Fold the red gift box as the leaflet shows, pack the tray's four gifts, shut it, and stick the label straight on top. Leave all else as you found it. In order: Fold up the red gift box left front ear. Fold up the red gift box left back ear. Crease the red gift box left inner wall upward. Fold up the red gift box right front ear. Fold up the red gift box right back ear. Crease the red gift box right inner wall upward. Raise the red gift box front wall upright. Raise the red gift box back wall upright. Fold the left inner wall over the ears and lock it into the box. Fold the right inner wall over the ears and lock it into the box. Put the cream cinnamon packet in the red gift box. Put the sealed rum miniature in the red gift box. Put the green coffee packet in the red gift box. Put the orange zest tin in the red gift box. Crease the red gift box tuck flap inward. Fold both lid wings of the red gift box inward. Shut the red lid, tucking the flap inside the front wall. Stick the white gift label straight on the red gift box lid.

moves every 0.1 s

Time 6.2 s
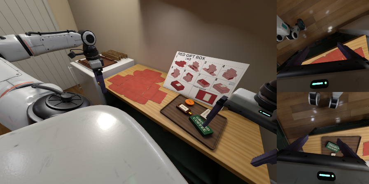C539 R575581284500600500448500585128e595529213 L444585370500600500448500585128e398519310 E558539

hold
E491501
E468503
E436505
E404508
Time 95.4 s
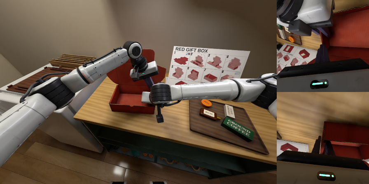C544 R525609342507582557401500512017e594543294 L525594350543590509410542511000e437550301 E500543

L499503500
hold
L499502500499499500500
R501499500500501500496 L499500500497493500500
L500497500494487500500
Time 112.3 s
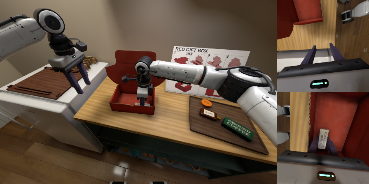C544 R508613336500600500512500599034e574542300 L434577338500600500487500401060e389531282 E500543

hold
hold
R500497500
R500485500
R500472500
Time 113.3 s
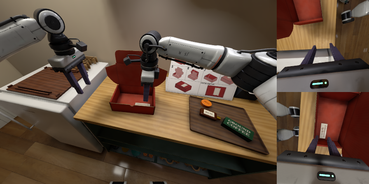C544 R514590334500600501514499599040e578532299 L434577338500600500487500401060e389531282 E500543

R547497492499506500500
R552502491499507500500
R552502491500507499500
R552502491500506499500
R552503491499506500500e540500475
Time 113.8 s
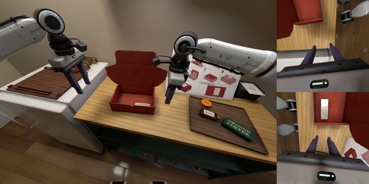C544 R542591329500600501526499596040e602533290 L434577338500600500487500401060e389531282 E500543

R552504491499506500500
R551504491499507499500
R551505491500507499500
R551507491500506500500
R551508491499506500500
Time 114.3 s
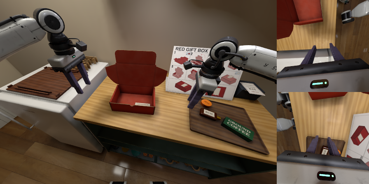C544 R571594324499600501538500592040e622535272 L434577338500600500487500401060e389530282 E500543

R551508491499506499500
R551507491500506499500
R550507491500506500500
R544507493500506500500
R534505494500505499500
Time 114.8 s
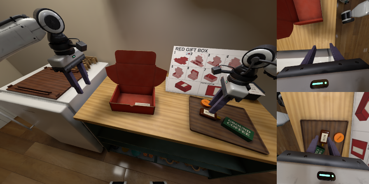C544 R596597320499600500548500587040e632537255 L434577338500600500487500401060e389530282 E500543

R520503496
R508501499
hold
R500500500
hold
hold
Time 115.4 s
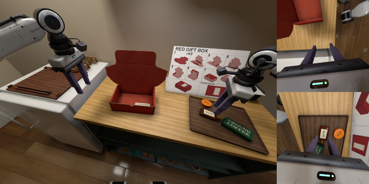C544 R600598319500600500549500587040e634537252 L434577338500600500487500401060e389530282 E500543

R500509501500500500526
R500519501
R500523501e501501501
R499522500
R499521501
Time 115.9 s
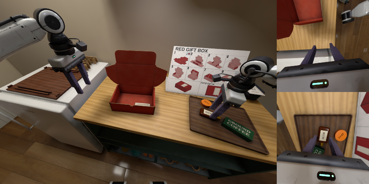C544 R600607319500600500549500587065e634539252 L434577338500600500487500401060e389530282 E500543

R500521500
R500512500
hold
R500500500
hold
R500500500500500500460
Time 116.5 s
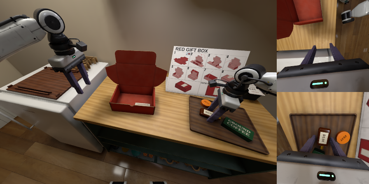C544 R600613319500600500549500587066e634540252 L434577338500600500487500401060e389531282 E500543

R500500500500500500460
R500500500500500500460
hold
R500500500500500500490
R500500500500500500490
R500497500500500500490
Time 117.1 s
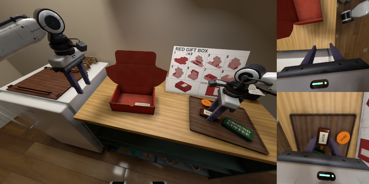C544 R600613319500600500549500587052e634540252 L434577338500600500487500401060e389531282 E500543

R500485500
R498472501
R486468502500499500500
R473471504500498500500
R460480507499496500500
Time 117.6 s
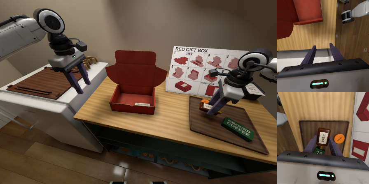C544 R592599321500600501548499588052e632537255 L434577338500600500487500401060e389531282 E500543

R452488509499495500500
R449491509500495500500
R448491509501495501500e478494532
R448492509501495501500e475492532
R448492509500495501500
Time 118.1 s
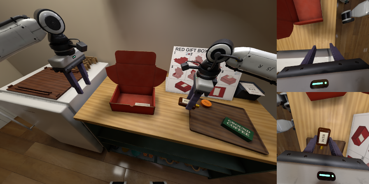C544 R564594326500600500539500592052e621535274 L434578338500600500487500401060e389530282 E500543

R448493509500495501500
R448493509501495501500
R448494509501495501500
R448495509501495500500
R448496509500495500500
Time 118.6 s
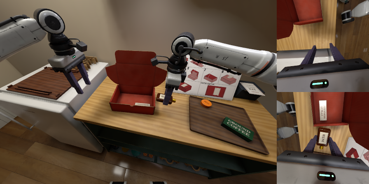C544 R535591331500600500530500596052e601533290 L434577338500600500487500401060e389531282 E500543

R448498509500495501500
R448499509501495501500
R448499509501495500500
R448499509500495500500
R448499509500495500500
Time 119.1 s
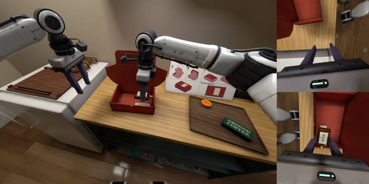C544 R506591336500600499520501598052e575532300 L434577338500600500487500401060e389531282 E500543

R448500509501495500500
R449500509501495501500
R455499508501495501500
R464499507501496500500
R480499504
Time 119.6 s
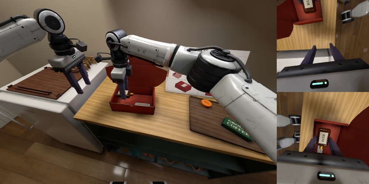C544 R482591340501600499512501599052e546531300 L434577338500600500487500401060e389531282 E500543

R494500502
hold
hold
R500516501
R500533501
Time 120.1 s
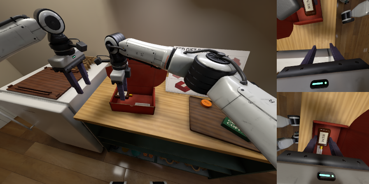C544 R482596340500600500512500599052e545532299 L434577338500600500487500401060e389531282 E500543

R500540502
R500538502
R499532500
R500524500
R500513500
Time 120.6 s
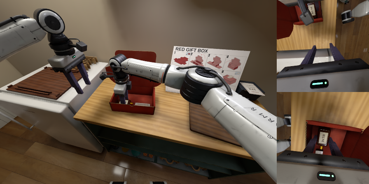C544 R482613341500600500512500599052e544542299 L434577338500600500487500401060e389531282 E500543

hold
hold
R500500500500500500510
R500500500500500500506
hold
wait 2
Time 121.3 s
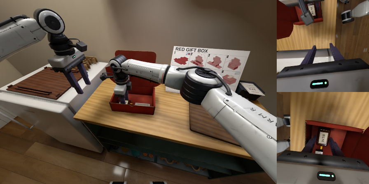C544 R482613341500600500512500599058e544542299 L434577338500600500487500401060e389531282 E500543

hold
R500498500
R500486500
R500472500
R500463500
R500461500
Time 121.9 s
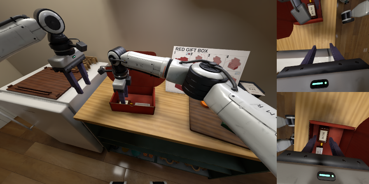C544 R482603341500600500512500599058e545537300 L434577338500600500487500401060e389531282 E500543

R500462500
R500468499
R500481500
R500494500
hold
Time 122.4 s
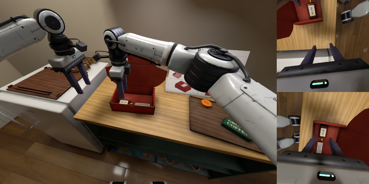C544 R482589341500600500512500599058e544530299 L434577338500600500487500401060e389531282 E500543

hold
R516501496500498500540
R532501491500495499540
R544501488500493499540
R548501486500491498540
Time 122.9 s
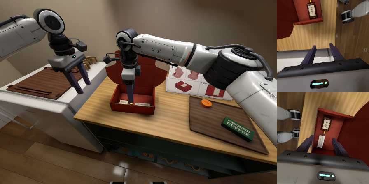C544 R496590337501600501504499600094e558530301 L434577338500600500487500401060e389531282 E500543

R551501485500491498540
R552502485500491498525
R553502485500491498500
R552501485499491497500
R552501485499491497500
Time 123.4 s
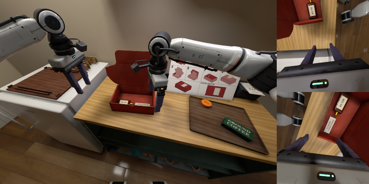C544 R524590328505600503486498599126e587531297 L434577338500600500487500401060e389531282 E500543

R552501485500491498500
R552501485500491498500
R552501485500491497500
R551502485500491497500e540500471
R551503485499491498500e538501468
